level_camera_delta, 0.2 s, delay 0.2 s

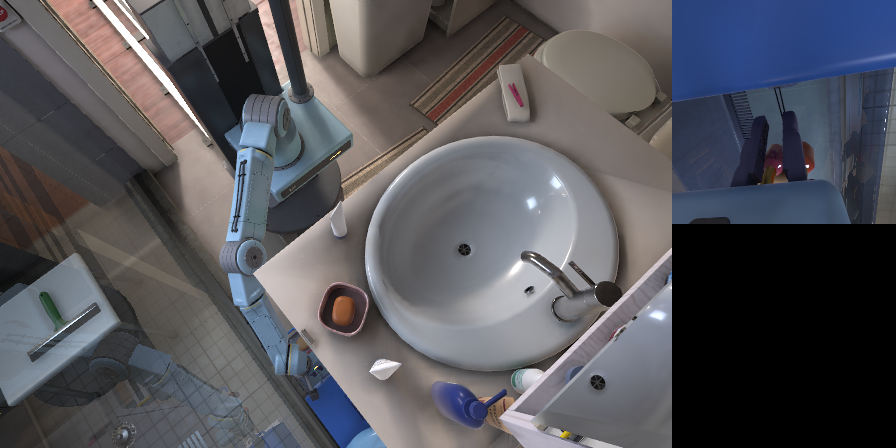R -176 1413 9, 30 94 -18, -74 11 -66, 17. Camera 1755, -7 94 34, 100 8 0

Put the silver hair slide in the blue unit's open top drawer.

R480417510491497495500
